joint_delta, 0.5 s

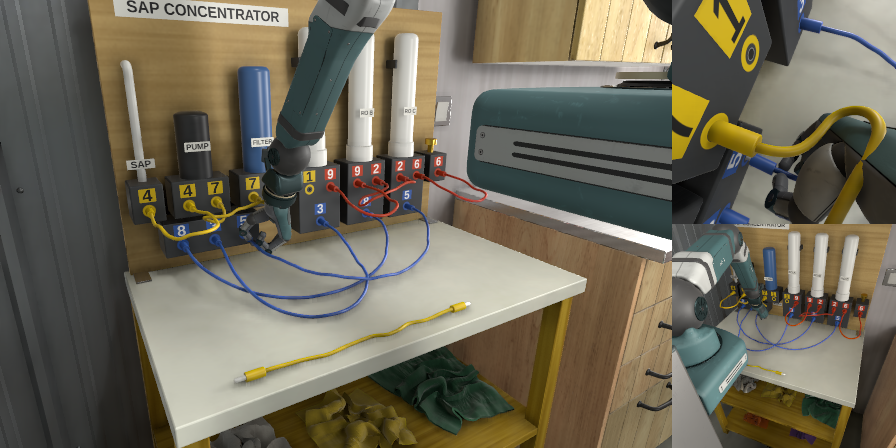R joints -15 75 73 9 125, 708 195 66, 48 64 -60, -1 -68 -73, 0, tips 18 34 106, 19 54 108, 6 43 74. Torso joints 877. Camera -136 478 404, 82 -48 -32, -51 -86 1

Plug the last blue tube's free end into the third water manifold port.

R504528429545501501t500505497i501492495m500500498
